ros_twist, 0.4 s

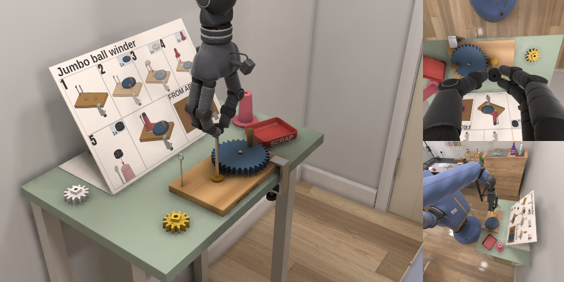R 590 51 162, 0 1 -100, -3 100 1, 19, tips 0 -22 177, 15 20 178, -15 19 177. Base. Camera -44 681 651, 62 -60 -51, -70 -71 -1

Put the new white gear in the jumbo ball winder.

twist: {linear: {x: 0.002, y: 0.002, z: 0.000}, angular: {x: 0.00, y: -0.02, z: 1.81}}
gripper: {position: 0.004}
thumb: {thumb_x: 0.000, thumb_y: 0.000, thumb_z: 0.000}
index: {index_x: 0.000, index_y: 0.000, index_z: 0.000}
middle: {middle_x: 0.000, middle_y: 0.000, middle_z: 0.000}
cmd_vel: {linear: {x: 0.000, y: 0.000}, angular: {z: 0.000}}
